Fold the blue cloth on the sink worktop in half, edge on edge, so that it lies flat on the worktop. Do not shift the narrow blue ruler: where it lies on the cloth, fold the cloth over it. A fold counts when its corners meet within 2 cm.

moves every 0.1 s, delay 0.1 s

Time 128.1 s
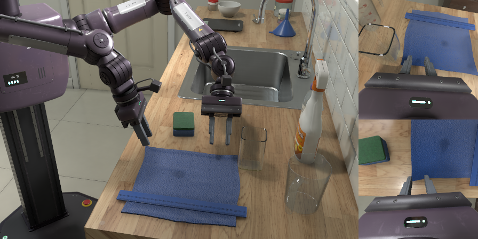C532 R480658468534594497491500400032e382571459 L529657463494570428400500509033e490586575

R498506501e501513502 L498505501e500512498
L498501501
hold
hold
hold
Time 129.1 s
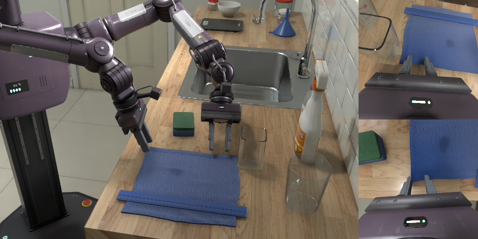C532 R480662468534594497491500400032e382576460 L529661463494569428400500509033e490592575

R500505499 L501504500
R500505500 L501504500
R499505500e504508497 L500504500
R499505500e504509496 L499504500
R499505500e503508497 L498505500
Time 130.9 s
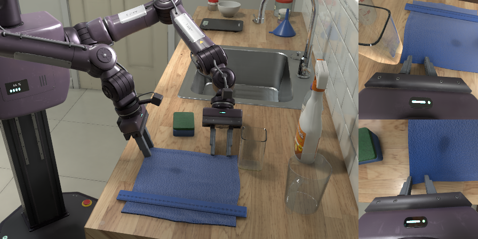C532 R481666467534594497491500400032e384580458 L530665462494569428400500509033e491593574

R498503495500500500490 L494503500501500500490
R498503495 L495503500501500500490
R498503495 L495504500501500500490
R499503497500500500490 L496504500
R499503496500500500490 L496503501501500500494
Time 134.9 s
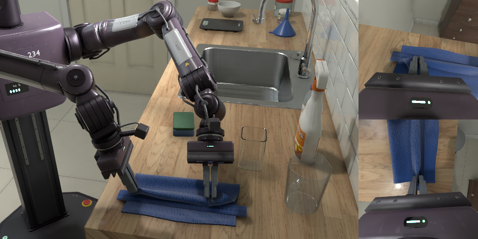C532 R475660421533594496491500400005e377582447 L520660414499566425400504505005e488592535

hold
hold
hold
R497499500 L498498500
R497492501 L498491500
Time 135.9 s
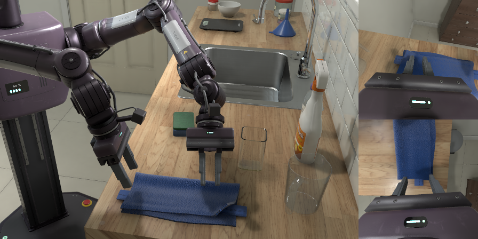C532 R473648422533594496491500400062e374576449 L519648416499566425400504504022e487586539

R468475516500500500540e471480497 L479474529500500499540
R465480517500500500537e468482496 L478479531501500500540
R463484518e466485495 L477484532501500500540
R463488518e467488495 L476488533500500500540
R468491516e472492497 L479491529500500500528
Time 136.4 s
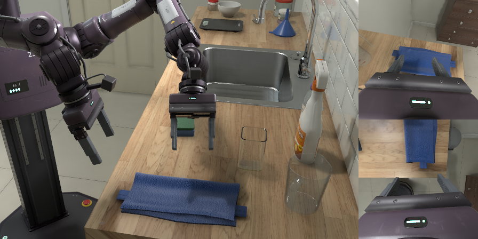C532 R456635431534594496490499400102e355564447 L508635431500566425400504504082e486578557

R475494513e480495498 L483494522
R486497507 L490497512
hold
hold
hold
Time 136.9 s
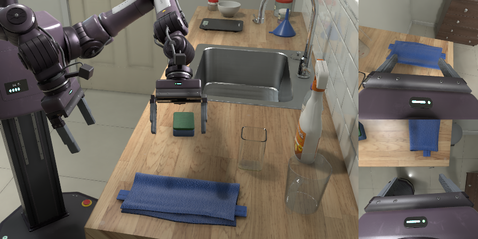C532 R446632436534594496491499400110e345561446 L501632441500566425400504504110e485579568

hold
hold
hold
hold
R499499500
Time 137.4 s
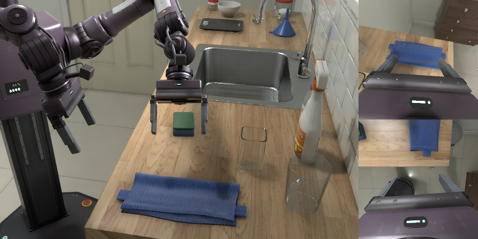C532 R446632436533594496491499400110e345561446 L501632441500566425400504504110e485579568

hold
hold
hold
hold
hold
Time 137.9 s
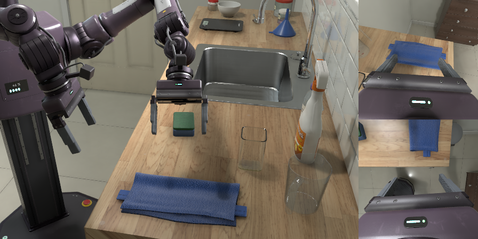C532 R446632436533594496491499400110e345561446 L501632441500566425400504504110e485579568

hold
hold
hold
hold
hold
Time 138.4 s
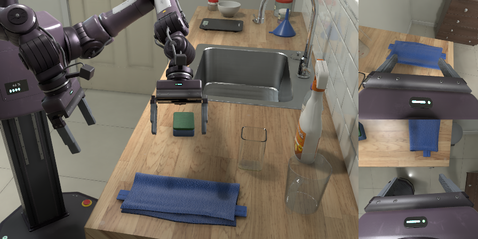C532 R446632436533594496491499400110e345561446 L501632441500566425400504504110e485579568

done
